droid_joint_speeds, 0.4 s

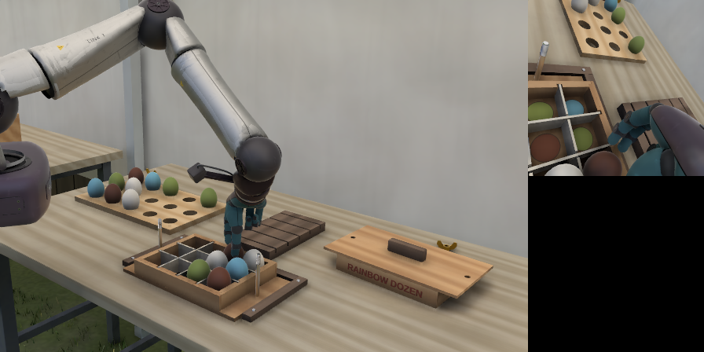R joints -15 68 -53 97 87 86 -148, 486 -54 63, -7 1 -100, 24 97 0, 46, tips 15 16 125, 24 77 125, 7 77 125, -10 41 62, -21 39 57. Torso joints 736. Base. Camera 153 -1003 515, 37 88 -29, 93 -37 3

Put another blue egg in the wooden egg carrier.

[-0.54, -0.31, -0.08, 0.33, 0.05, -0.15, 0.24, 0.47, 0.000, -0.003, 0.000, 0.000, 0.005, 0.000, 0.000, 0.007, 0.000, 0.000, 0.000, 0.007, 0.001, 0.001, 0.003, -0.001, 0.000, 0.000, 0.000]
